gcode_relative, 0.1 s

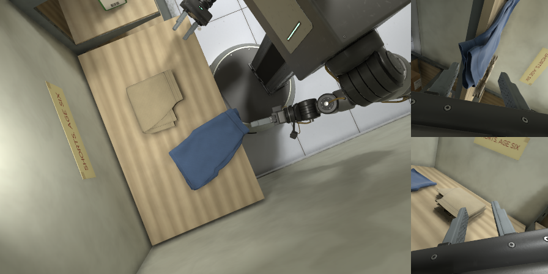R 289 -219 158, 93 36 -4, 31 -76 57, 40. L 227 205 29, 90 -33 -30, 31 -1 95, 67. Base. Camera 468 208 1226, -4 -6 -100, -83 55 0

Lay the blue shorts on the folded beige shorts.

T2 G91 G1 X1.5 Y0.8 Z-4.4 A-0.1 B-0.2 C0.0 S70.5
